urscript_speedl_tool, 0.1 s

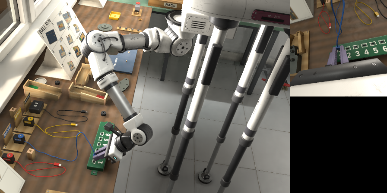R -73 971 755, -70 71 7, 10 0 99, 11. Base. Camera 1764, 8 65 76, 99 -12 0

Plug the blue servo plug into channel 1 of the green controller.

speedl(in_tool([-0.015, -0.002, 0.015, 0.00, 0.00, 0.00]), a=5)
rq_move(254)
set_base([0.000, 0.000, 0.00])
